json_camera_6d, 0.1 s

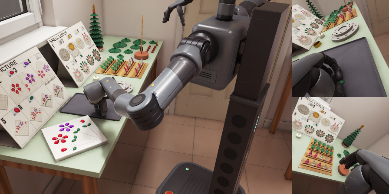R 160 -427 1454, -3 87 50, -83 -30 47, 96, tips 17 -13 122, 29 106 123, 6 107 125, -18 107 121. L -197 82 1224, 10 83 55, 22 52 -83, 0, tips 18 -36 106, 25 -59 109, 6 -44 70, -13 -41 63. Camera 1455, 3 -86 -50
{"right": {"position": [0.160, -0.427, 1.454], "rotation": [-0.554, 0.399, -0.731, -0.832, -0.298, 0.468], "gripper": 0.096, "thumb": [0.017, -0.013, 0.122], "index": [0.029, 0.106, 0.123], "middle": [0.006, 0.107, 0.125], "ring": [-0.018, 0.107, 0.121]}, "left": {"position": [-0.197, 0.082, 1.224], "rotation": [0.970, -0.206, 0.131, 0.222, 0.517, -0.827], "gripper": 0.000, "thumb": [0.018, -0.036, 0.106], "index": [0.025, -0.059, 0.109], "middle": [0.006, -0.044, 0.070], "ring": [-0.013, -0.041, 0.063]}}

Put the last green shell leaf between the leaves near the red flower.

{"right": {"position": [0.159, -0.427, 1.453], "rotation": [-0.553, 0.400, -0.731, -0.833, -0.297, 0.468], "gripper": 0.096, "thumb": [0.017, -0.013, 0.122], "index": [0.029, 0.106, 0.124], "middle": [0.006, 0.107, 0.125], "ring": [-0.018, 0.107, 0.121]}, "left": {"position": [-0.195, 0.086, 1.222], "rotation": [0.969, -0.212, 0.130, 0.223, 0.514, -0.829], "gripper": 0.000, "thumb": [0.018, -0.036, 0.107], "index": [0.025, -0.056, 0.109], "middle": [0.006, -0.044, 0.071], "ring": [-0.013, -0.041, 0.063]}}
